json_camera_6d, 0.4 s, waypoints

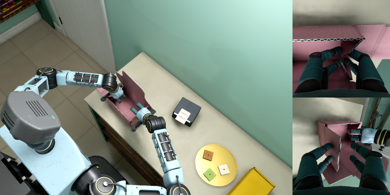R -42 73 1234, -38 -21 90, -55 -73 -40, 44, tips 18 -30 131, 19 31 131, -19 31 132, -19 -30 131. L -156 -4 1390, 12 33 94, -65 -69 32, 0, tips 17 8 130, 19 -5 125, -19 0 126, -19 14 132. Base. Camera 1270, 1 -46 -89
{"right": {"position": [-0.042, 0.073, 1.234], "rotation": [-0.745, 0.646, -0.167, -0.549, -0.735, -0.399], "gripper": 0.044, "thumb": [0.018, -0.030, 0.131], "index": [0.019, 0.031, 0.131], "middle": [-0.019, 0.031, 0.132], "ring": [-0.019, -0.030, 0.131]}, "left": {"position": [-0.156, -0.004, 1.390], "rotation": [-0.753, 0.646, -0.128, -0.647, -0.690, 0.324], "gripper": 0.000, "thumb": [0.017, 0.008, 0.130], "index": [0.019, -0.005, 0.125], "middle": [-0.019, 0.000, 0.126], "ring": [-0.019, 0.014, 0.132]}, "base": [0.000, 0.000, 0.000]}

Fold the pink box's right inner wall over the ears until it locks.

{"right": {"position": [-0.047, 0.065, 1.238], "rotation": [-0.745, 0.646, -0.165, -0.551, -0.736, -0.393], "gripper": 0.045, "thumb": [0.018, -0.031, 0.131], "index": [0.019, 0.031, 0.131], "middle": [-0.019, 0.031, 0.132], "ring": [-0.019, -0.029, 0.131]}, "left": {"position": [-0.157, -0.001, 1.400], "rotation": [-0.758, 0.637, -0.138, -0.641, -0.691, 0.334], "gripper": 0.000, "thumb": [0.019, -0.014, 0.118], "index": [0.019, 0.013, 0.115], "middle": [-0.019, 0.022, 0.112], "ring": [-0.019, -0.024, 0.108]}, "base": [0.000, 0.000, 0.000]}
